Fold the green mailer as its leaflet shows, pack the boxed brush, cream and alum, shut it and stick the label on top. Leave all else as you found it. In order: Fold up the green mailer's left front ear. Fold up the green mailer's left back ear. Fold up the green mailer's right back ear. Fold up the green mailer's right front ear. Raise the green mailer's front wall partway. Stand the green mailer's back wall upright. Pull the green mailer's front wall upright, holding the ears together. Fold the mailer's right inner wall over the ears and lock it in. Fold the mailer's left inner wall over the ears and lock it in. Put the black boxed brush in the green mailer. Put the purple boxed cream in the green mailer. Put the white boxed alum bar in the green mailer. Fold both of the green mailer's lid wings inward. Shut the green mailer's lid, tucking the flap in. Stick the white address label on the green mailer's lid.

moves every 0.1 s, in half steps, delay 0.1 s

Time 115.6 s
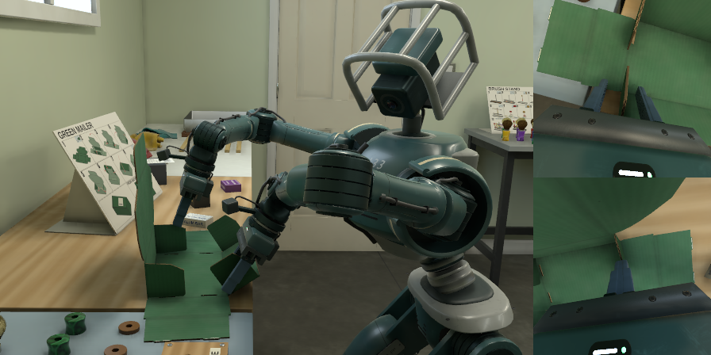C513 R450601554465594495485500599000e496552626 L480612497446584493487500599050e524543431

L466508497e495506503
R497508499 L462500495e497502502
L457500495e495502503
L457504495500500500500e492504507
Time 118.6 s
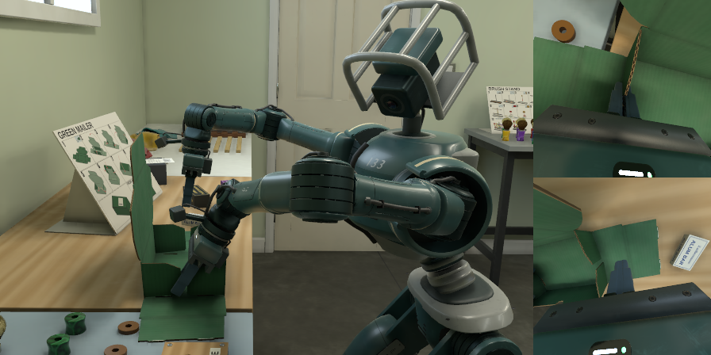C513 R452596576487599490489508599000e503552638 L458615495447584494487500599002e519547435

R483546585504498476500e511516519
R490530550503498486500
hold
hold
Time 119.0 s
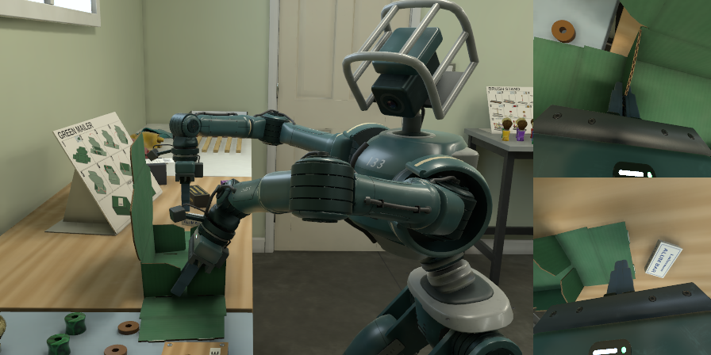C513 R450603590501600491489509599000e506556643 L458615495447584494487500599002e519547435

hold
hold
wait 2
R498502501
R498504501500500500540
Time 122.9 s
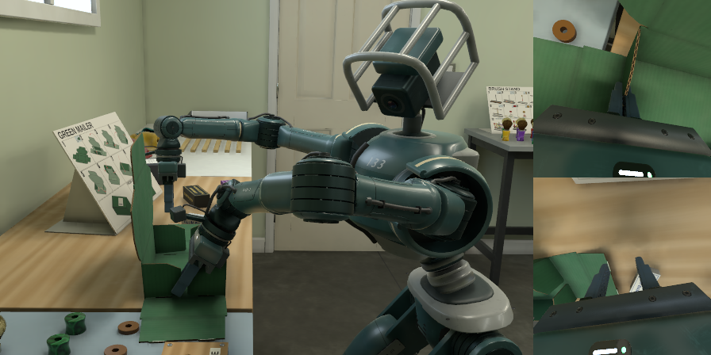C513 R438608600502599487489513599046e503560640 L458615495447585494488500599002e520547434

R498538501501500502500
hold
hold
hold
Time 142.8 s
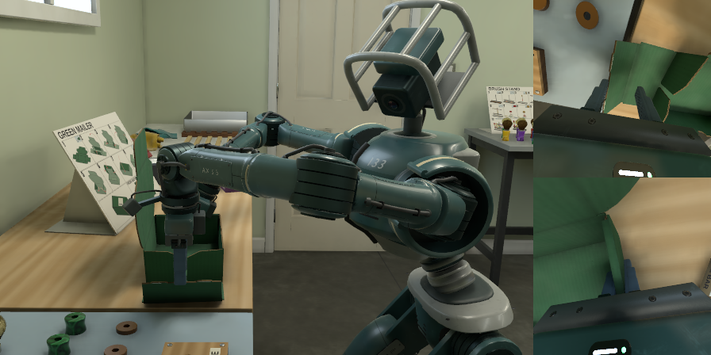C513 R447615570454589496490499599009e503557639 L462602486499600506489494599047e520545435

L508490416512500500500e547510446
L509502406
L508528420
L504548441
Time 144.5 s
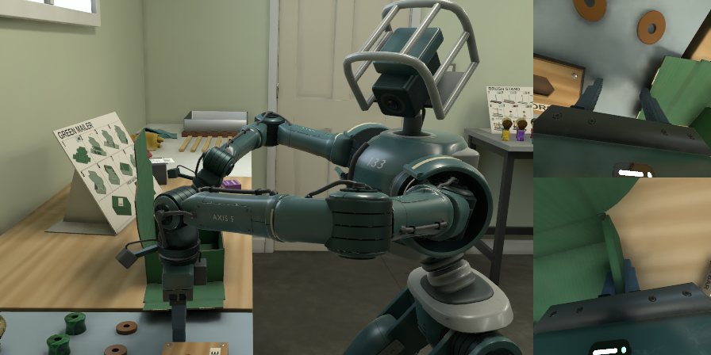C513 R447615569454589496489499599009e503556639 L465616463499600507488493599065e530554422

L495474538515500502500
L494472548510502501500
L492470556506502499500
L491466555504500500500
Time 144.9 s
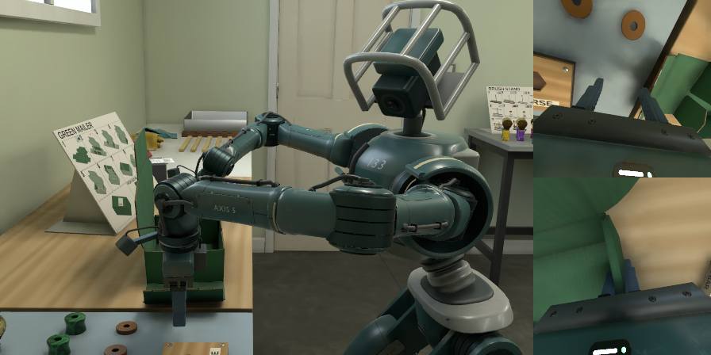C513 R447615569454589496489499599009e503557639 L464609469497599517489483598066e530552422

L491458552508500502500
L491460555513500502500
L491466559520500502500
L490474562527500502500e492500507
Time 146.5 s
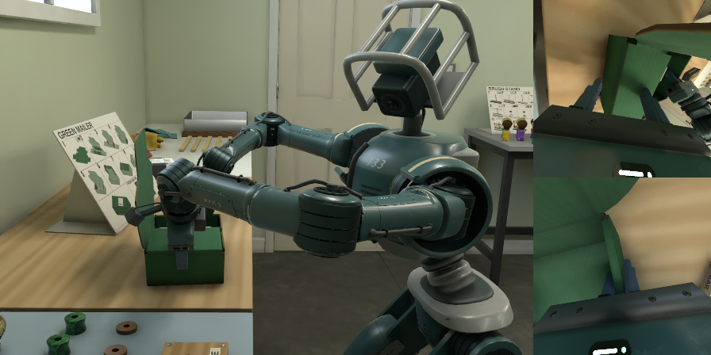C513 R447615569454589496489499599009e503557639 L460599510493581558491441580067e521557430

L498512536490500499500
L500512531480500498500
L499512517470500497500
L495516508466498502500
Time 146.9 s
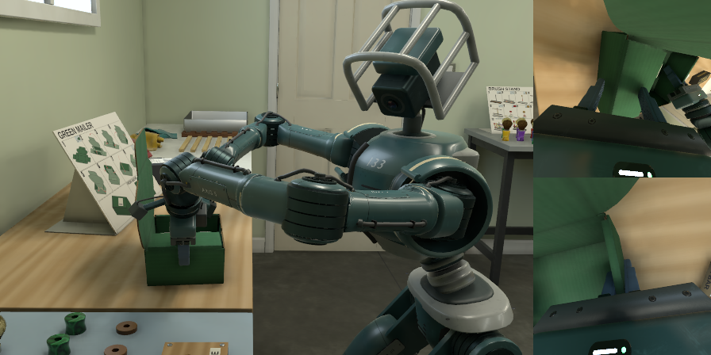C513 R447615569454589496489499599009e503557639 L460601515494587549490450586060e517554435

L490518503466496509500
L487518501469494514500e490462534
L486520499471492518500e493462532
L486520499473494521500
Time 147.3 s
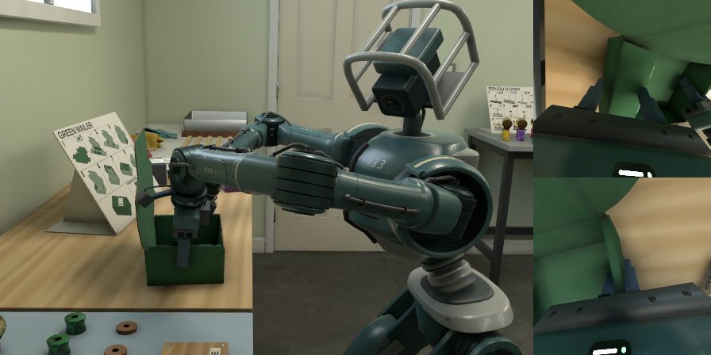C513 R447615569454589496489499599009e503557639 L458604516485595526489472595060e514546443

L486520499474496523500
L486522499475496524500
L487524498476496526500
L486524497476496526500
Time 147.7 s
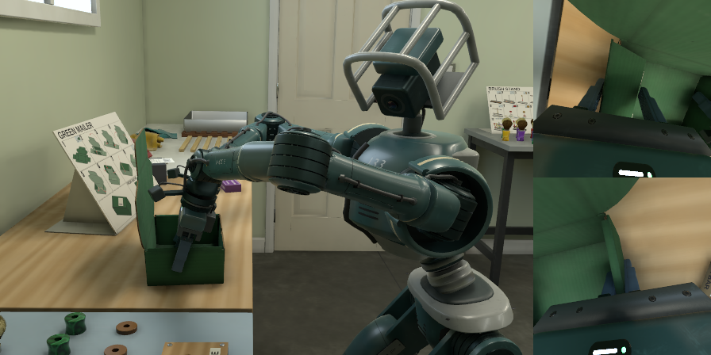C513 R447615569454589496489499599009e503557639 L455608516466594506489489599061e512540450

L488522496478498522500
L491516496487498513500
hold
hold
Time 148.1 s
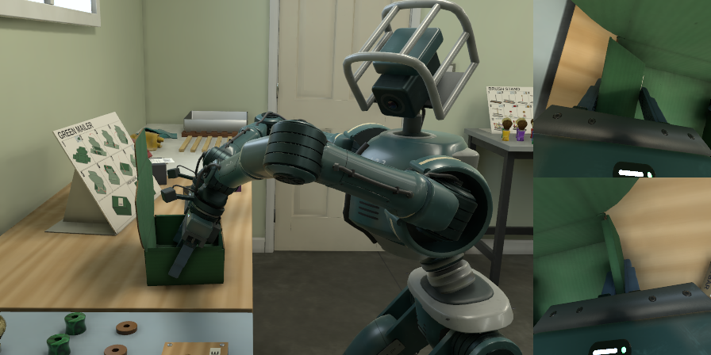C513 R447615569454589496489499599009e503557639 L453611516454588494488500599061e511538456

L497502499500500500500
hold
L499502498500500500490
L498502489500500500490e504494495
L500504481500500500490
L500504477500498500464
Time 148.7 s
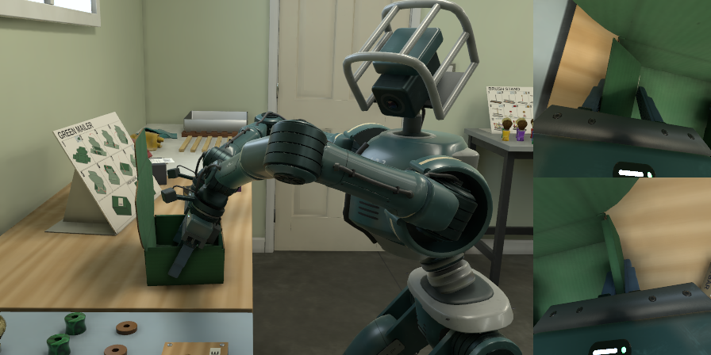C513 R447615569454589496489500599009e503557639 L453612515453588495488500599051e511537456

L499504475
hold
L497502488497500499500
L499510498
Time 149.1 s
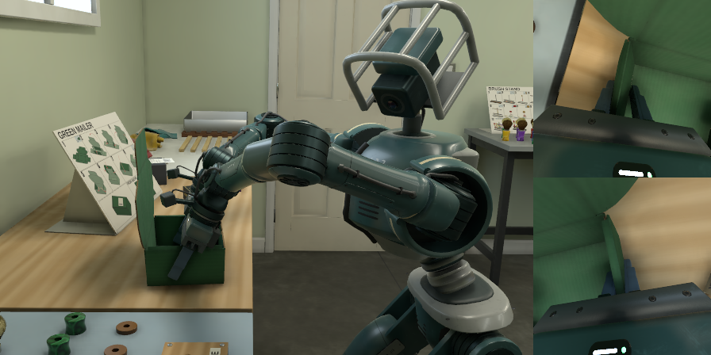C513 R447615568454589494489501599009e502557639 L454612511453588494487500599024e512537453

L499522503
L499528503
L499534503499500498496
L500534504
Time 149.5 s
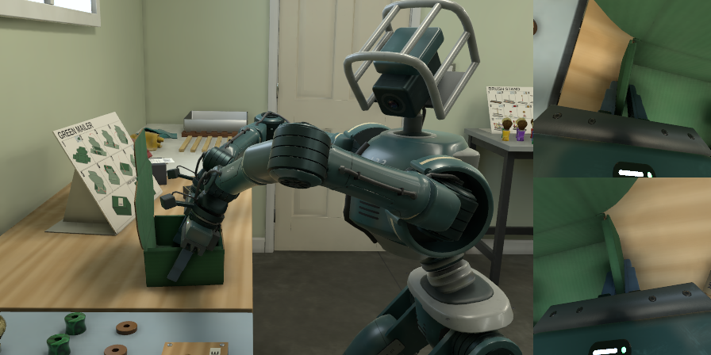C513 R447615568454589495490500599009e502557638 L453613510453588494488500599018e512538452

hold
hold
hold
hold
hold
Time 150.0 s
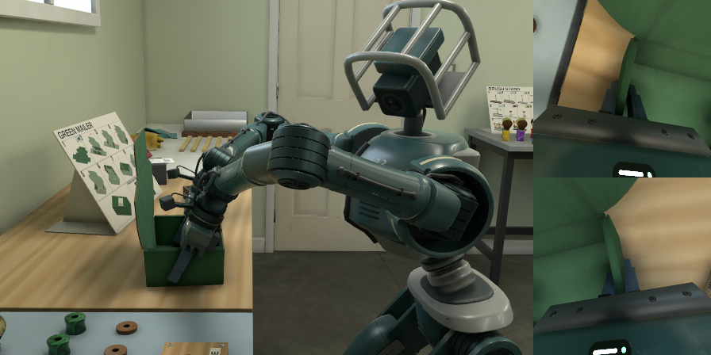C513 R447615568454589495490500599009e502557638 L454614510454589494487501599017e512539453

L497532499501502502490
L499534494
L497534495501502502492
L497534499499504503494
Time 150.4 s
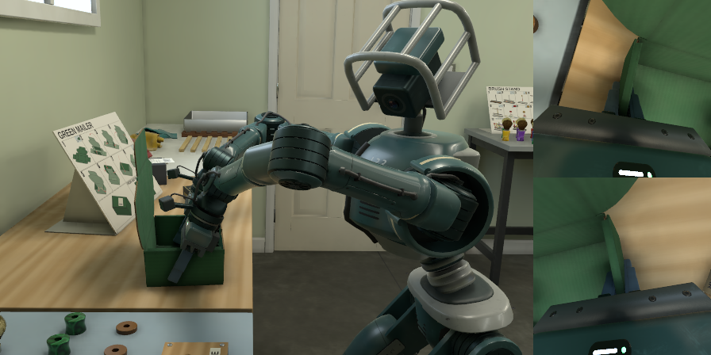C513 R447615568454589495490500599009e502557638 L454614509455589494487500599010e512539452

L496532500499504503495
L496532500501502502495
hold
hold
L496532500499502503500
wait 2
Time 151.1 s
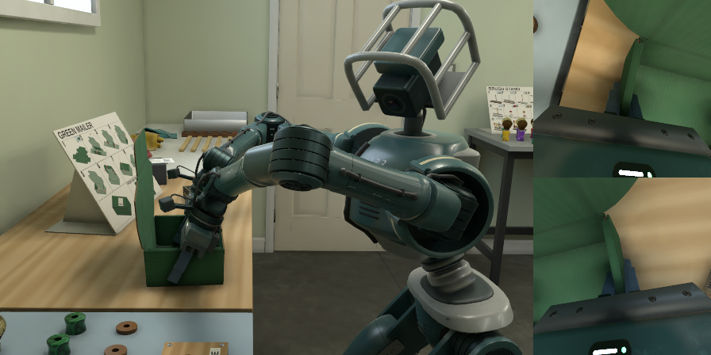C513 R447615568454589495490500599009e502557638 L454614509454589494487500599008e512539451

L496532500499502503508
L496534500
L496532500499502503508
L496532500499502503508
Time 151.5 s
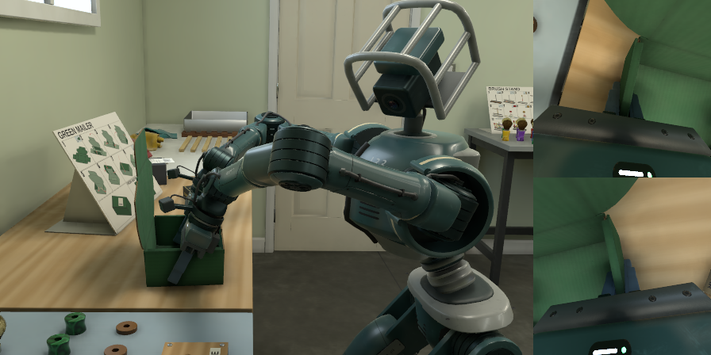C513 R447615568454589495490500599009e502557638 L454615509454589494487500599010e512539451

L496530500499502503508
hold
hold
L497532499499502503490
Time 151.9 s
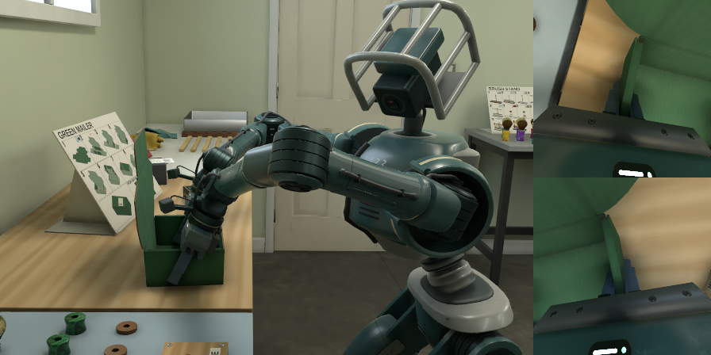C513 R447615568454589495490500599009e502557638 L454615509454589494488500599010e512539451

L497534499
Le495506508
hold
hold
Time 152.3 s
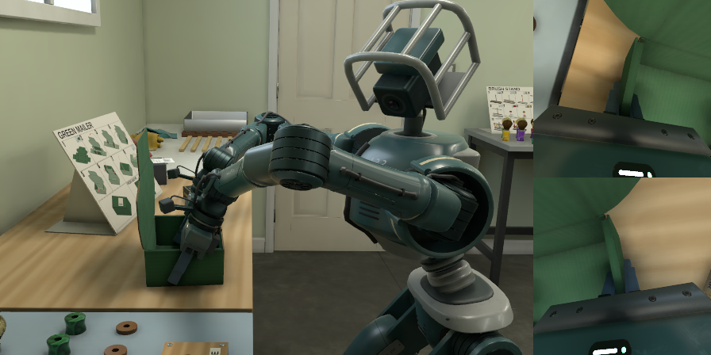C513 R447615568454589495490500599009e502557638 L454615509454589494487500599009e512539452

hold
L496534500499502503505
hold
hold
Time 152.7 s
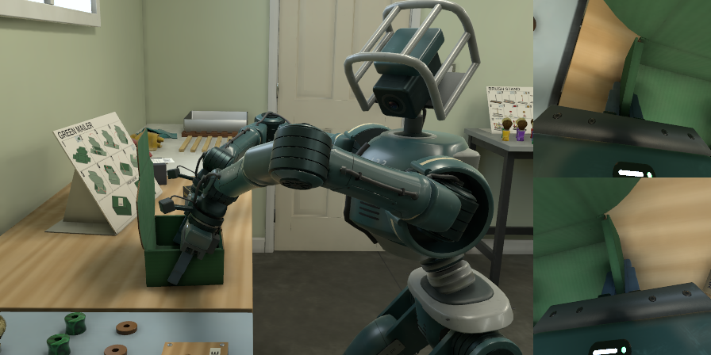C513 R447615568454589495490500599009e502557638 L454615509454589494487500599009e512539452

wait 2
R498512504499500503525 L496520500499502503525
R498506504e504496507 L496508500
Re503496505 L496504498
R499504503 L497502499
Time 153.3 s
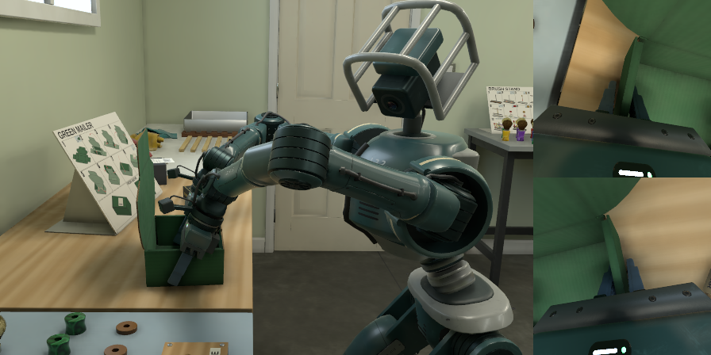C513 R447615568454589495490500599022e502556638 L454615510455589495488500599027e512538452

R509486504 L508486502
R516470504 L518470503
R513474502 L513474502
R504492500 L504492500
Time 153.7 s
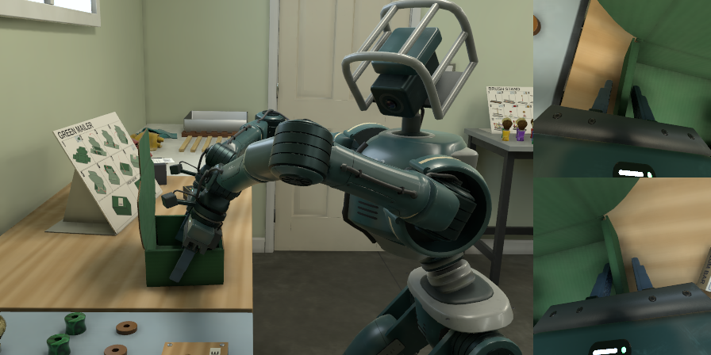C513 R449612569454588495490500599034e504554640 L455611510454588495488500599034e514536451

hold
hold
hold
hold
R502502499
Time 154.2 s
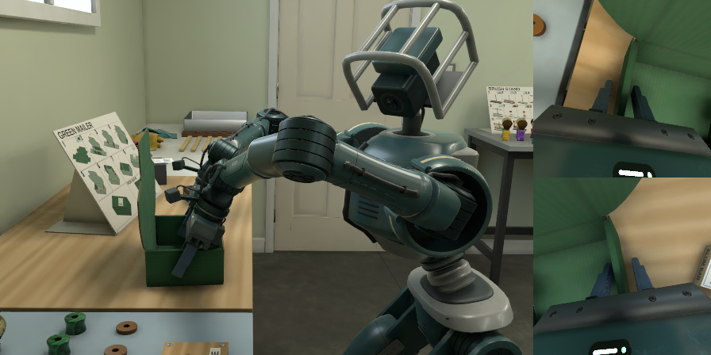C513 R450610569453588495490500599034e504554640 L456610510453588495488500599034e514535450

L501502502
hold
R500502500
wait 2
R508466502500500500540 L509468499
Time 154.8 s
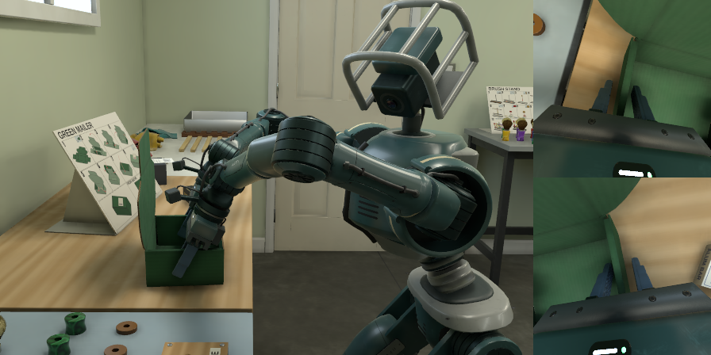C513 R450611569453588495490500599034e504554640 L456610510453588495488500599034e514535450

R517432506500500500540 L517434501
R520422518499506498540e521466515 L526424496499500498500
R513434534500514496537e525468518 L530434484500500496500e534466479
R504460558499522494500e528486527 L543450463500500493500
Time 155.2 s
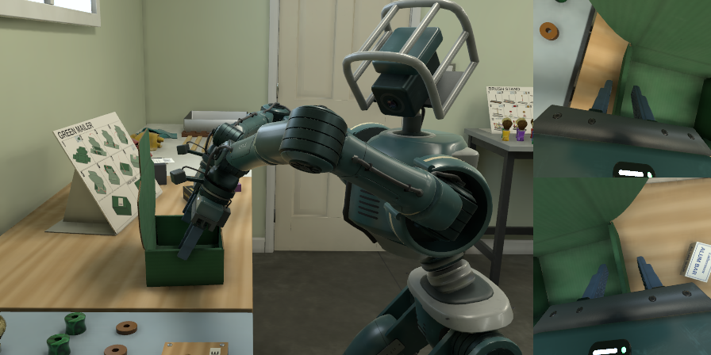C513 R453599571453588495491501600056e507549642 L460599510454588494488500599034e518530448

R498486578496530493500e532504537 L555466444501500490500
R494504587496534493500e533512539 L560480433502500487500
R492508588496536493500e532510534 L562490428501500486500
R491508587498536492500 L561494426501500486500
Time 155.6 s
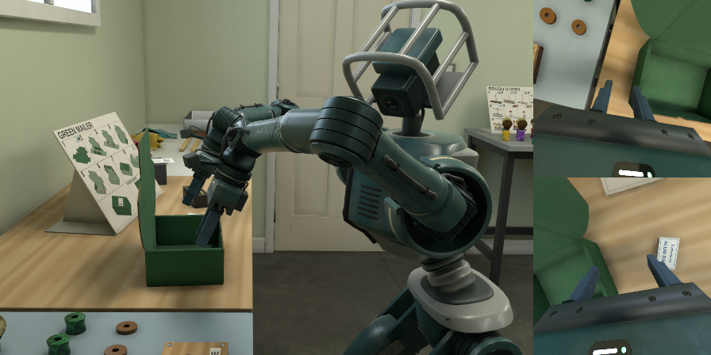C513 R453594586458590502512503599084e514549650 L471590498460591496489500599034e529527436

R490508585498534492500 L562494428501500486500
R491510587496534493500 L562494428501500486500
R493510586496534493500 L561492426501500486500
R493508586496534493500 L562492425501500486500e571532448
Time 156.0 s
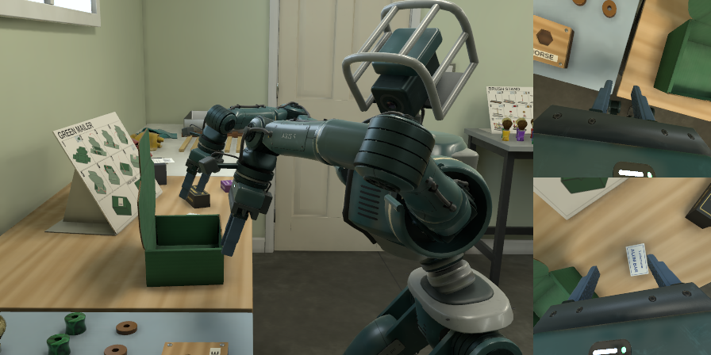C513 R452596606465593510539505592084e520552656 L485588482469595497489500599034e543532422

R491508587498534492500 L562494425501500486500e573534454
R491510587498534492500 L562494428501500486500
R492510584496534493500 L556494434502500487500
R493508586496534493500 L535496458
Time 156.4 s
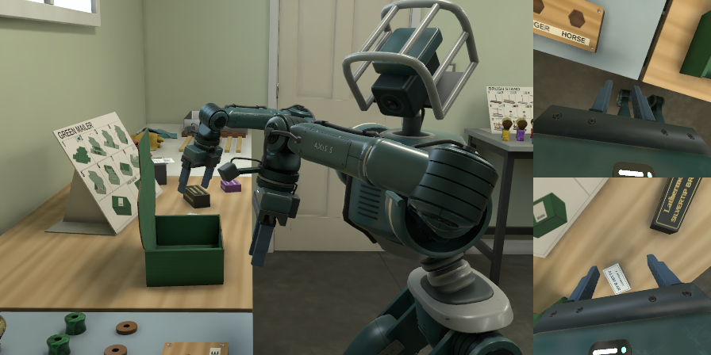C513 R451598625474595515562505579084e525554660 L498586466479598498490500599034e559540411

R491508587496534493500 L511500484498500497500
R491510587496534493500e504498502
R490510585498534492500
R492506584496532493500 L500500500
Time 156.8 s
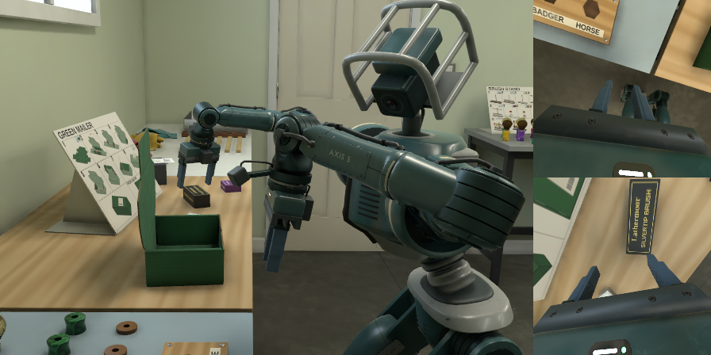C513 R449600645484597517580503559084e527556662 L503586461482598498490500599034e564544408

R494508579496530493500 L500500500
R497504549500520496500
R498500515
hold
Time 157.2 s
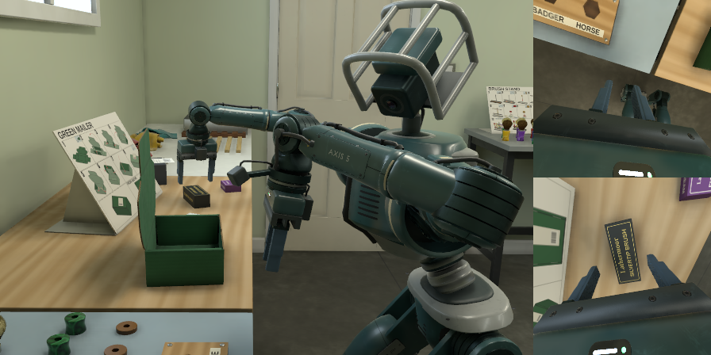C513 R448601660492598517591500541084e526556661 L503586461483598498490500599034e564544409

hold
hold
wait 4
L499498498
hold
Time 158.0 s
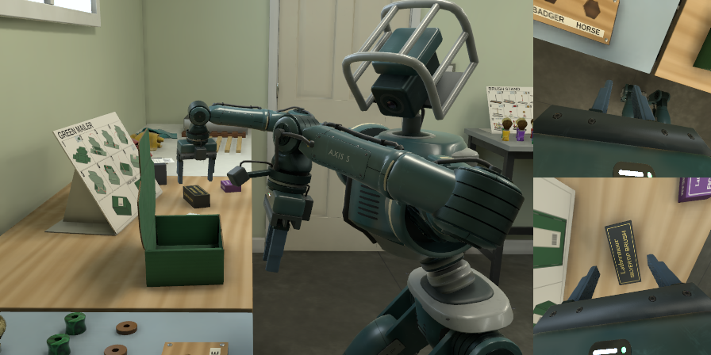C513 R448601660492598518591500541084e526556661 L503586461483598498490500599034e564544409

hold
hold
R501520506
R503542512500502500500
R501548513
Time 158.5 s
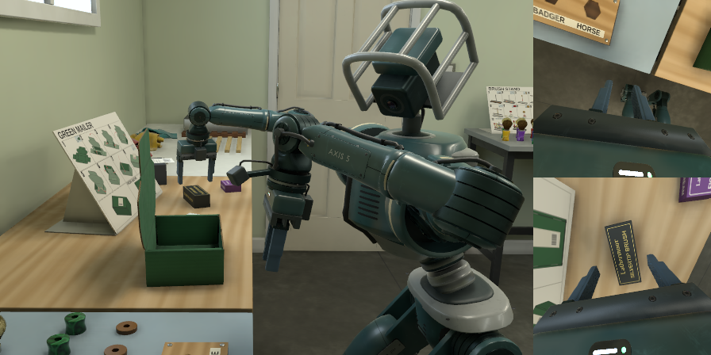C513 R448603661492598518591500541084e526557661 L503585460483598498490500599034e564544409

R502542511
R500534507
R499528505
R499516503
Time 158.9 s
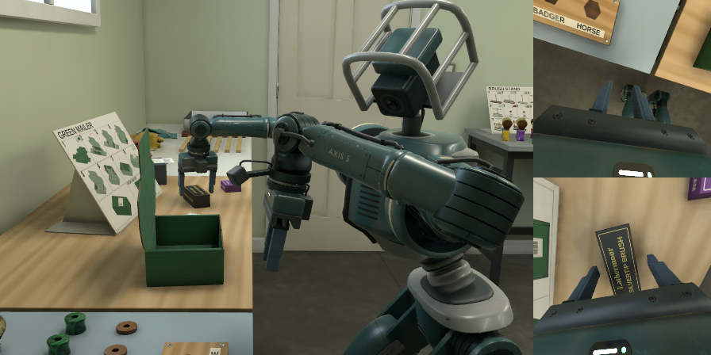C513 R448612663493598518592500540084e527560662 L503585460483598498490500599034e564544409

hold
R500500500
hold
R500500500498500501463
hold
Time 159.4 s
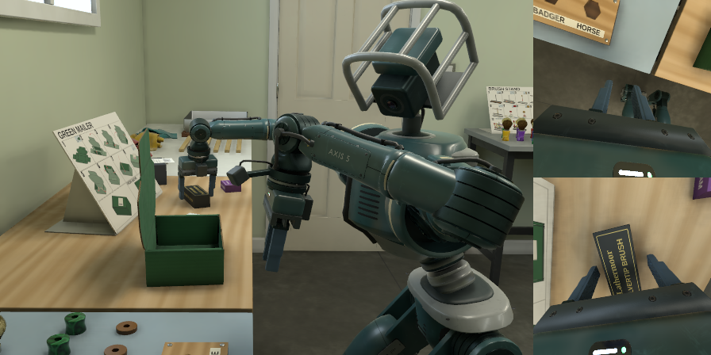C513 R448614664492598518592500540084e527560662 L503585460483598498490500599034e564544409

hold
hold
hold
hold
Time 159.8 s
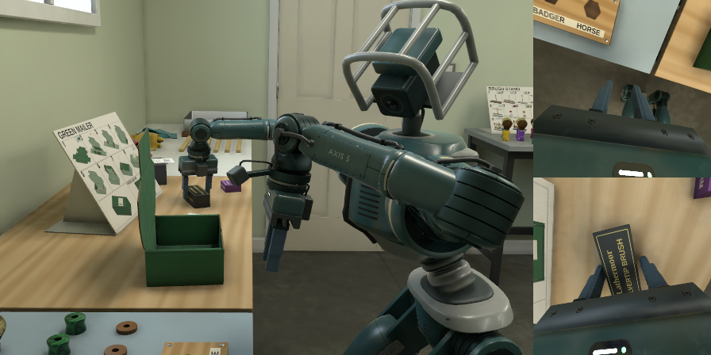C513 R448614664492598517592500540056e527560662 L503585460483598498490500599034e564544409

hold
hold
R499466498500500500497e498482497
R500434496
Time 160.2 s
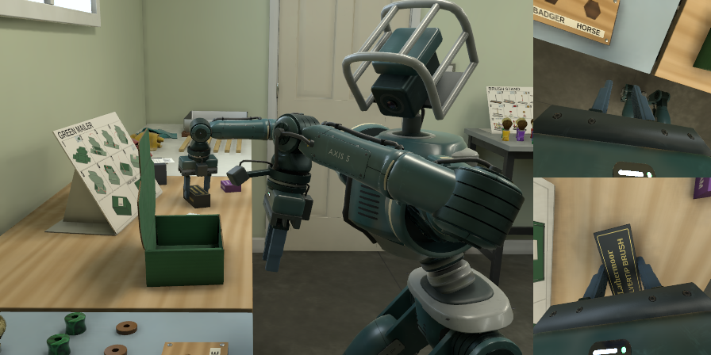C513 R449614664492598517592500540050e527560662 L503586460483598498490500599034e564544409

R504424472502492499500
R508436446502482499500
R510450424500472500500
R513462408500468500500
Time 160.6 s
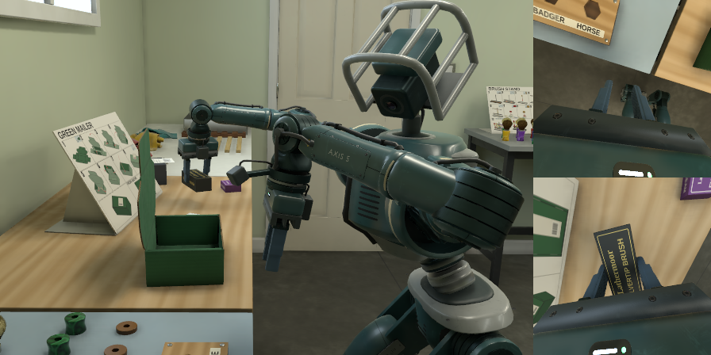C513 R449599655490598517587500549049e527556661 L503585460483598498490500599034e564544409

R513470401500466500500
R514472398499466498500
R515470400499466498500e484478484
R515470400500466500500e479476480
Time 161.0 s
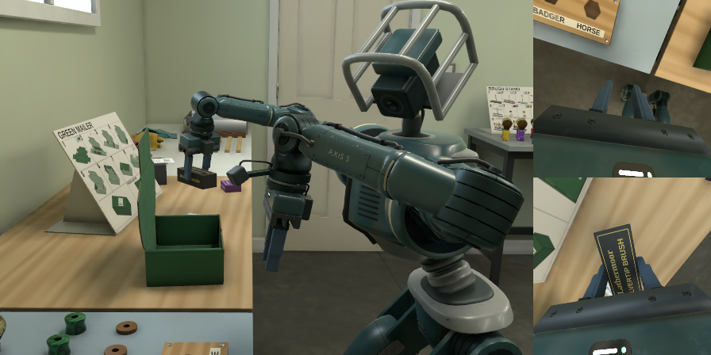C513 R452592633487598514572500570049e525553659 L503585460483598498490500599034e564544409

R513472401500466500500e478478478
R512478399499466498500e472480473
R510484396499466498500e466482467
R508494397500466500500e464486463
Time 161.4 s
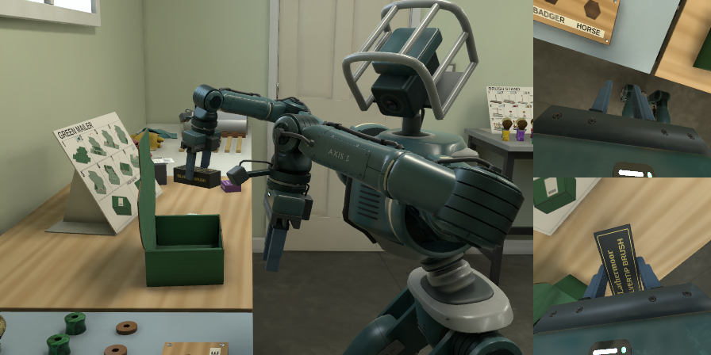C513 R455586608483598510548500588049e517547652 L503585460483598498490500599034e564544409

R505504396498466501500e464486459
R504510395497466499500e461490454
R504510397500466500500e460490449
R504512397500466500500e460492445
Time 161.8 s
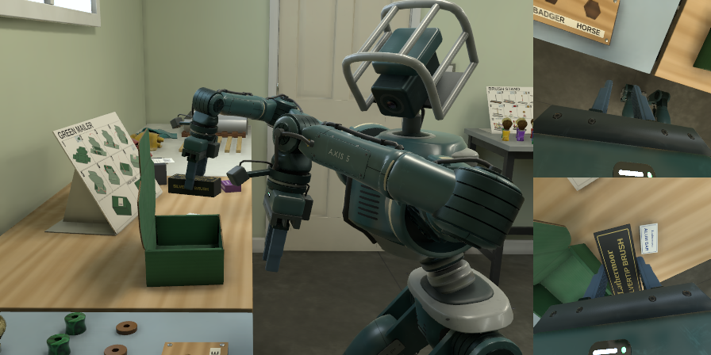C513 R455587587482598505526500596049e510545645 L503585460483598498490500599034e564544409

R504512397500466500500e461496442
R504512397500466500500e462496437
R503510396498466501500e464498433
R504510402498468501500e470498434
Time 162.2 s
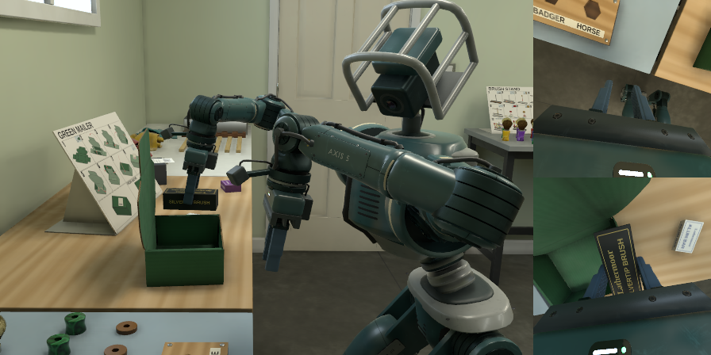C513 R456589564481598501500499600049e501544632 L503585460483598498490501599034e564544409

R503506442500480500500
R501502483
hold
hold
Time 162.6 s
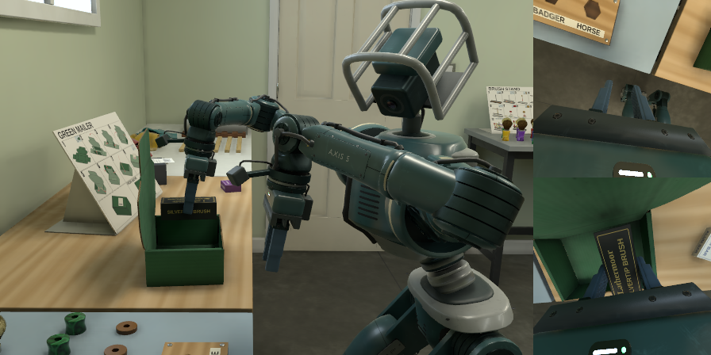C513 R456591554481598498488499599049e497543622 L503585460483598498490500599034e564544409

hold
hold
R492496498
R488492496
R491494496
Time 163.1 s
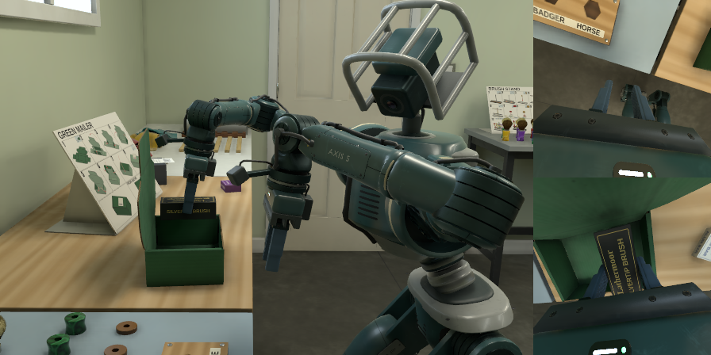C513 R455590554481598498488500599049e497543622 L503585460483598498490500599034e564544409

R497502499
R500528500
R500554500
R500564500
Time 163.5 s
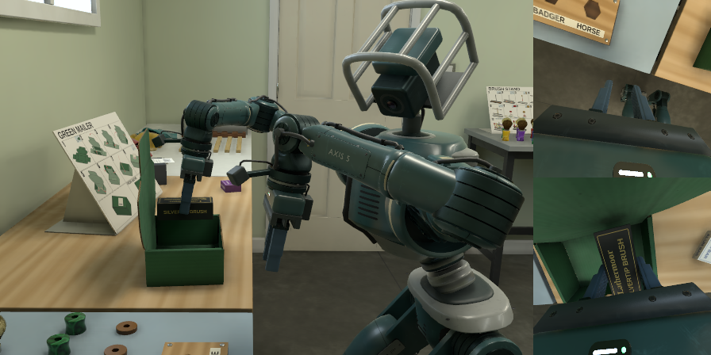C513 R454592553481598498488500599049e496544621 L503585460483598498490500599034e564544409

R500562500
R500556500
R500552500e498518504
R501542502e498510501
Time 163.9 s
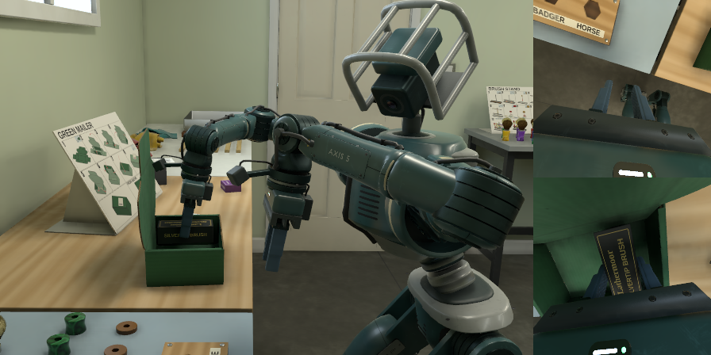C513 R454606553481598498488500599049e495551622 L503585460483598498490500599034e564544409

R500526500
R500514500
hold
hold
